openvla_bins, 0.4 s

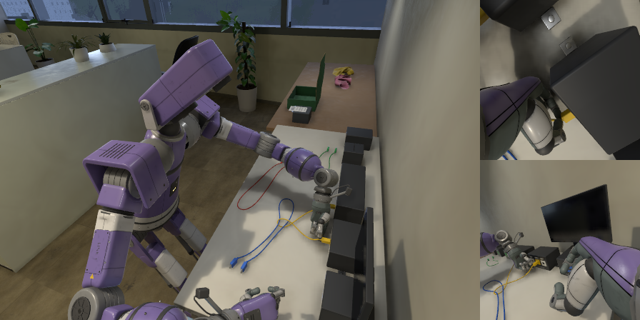R 64 334 702, 22 4 97, 96 -18 -21, 9, tips 17 30 107, 18 64 108, 6 44 74, -10 40 67. L 275 281 943, -33 77 -54, -17 -62 -77, 0, tips 15 -38 106, 19 -53 109, 7 -45 62, -10 -43 56. Base. Camera 817, -6 -82 -57

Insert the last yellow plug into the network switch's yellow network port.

128 128 128 128 128 128 24 128 128 128 128 128 128 128 128 128 128 128 128 121 127 131 128 128 128 2 128 128 128 128 128 128 128 128 128 128 128 128 128 128 128
